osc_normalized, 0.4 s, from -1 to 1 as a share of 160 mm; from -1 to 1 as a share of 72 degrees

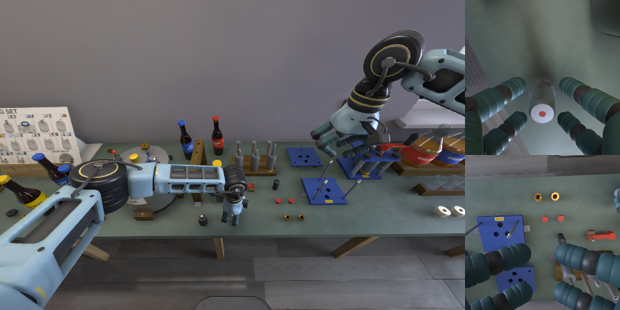R 436 -261 1071, 0 0 -100, 2 100 0, 16, tips 18 -16 109, 19 17 109, -19 16 109, -19 -16 109. L 416 -5 766, 0 0 -100, 94 -33 -1, 29, tips 19 22 131, 19 -22 131, -19 -23 131, -19 23 131. Base. Head 0 45. Camera 135 -1 1370, 70 0 -71, 0 -100 0

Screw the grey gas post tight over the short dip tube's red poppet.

[0.000, 0.000, 0.000, 0.000, 0.000, 0.000, 0.70, 0.000, 0.000, 0.000, 0.000, 0.000, 0.000, 0.000, 0.000, 0.000, 0.000, 0.000, 0.000, -0.002, 0.004, -0.130, 0.000, 0.000, 0.000, 0.48, 0.000, 0.000, 0.000, 0.000, 0.000, 0.000, 0.000, 0.000, 0.000, 0.000, 0.000, 0.000, 0.000, 0.000, 0.000, 0.000, 0.000]
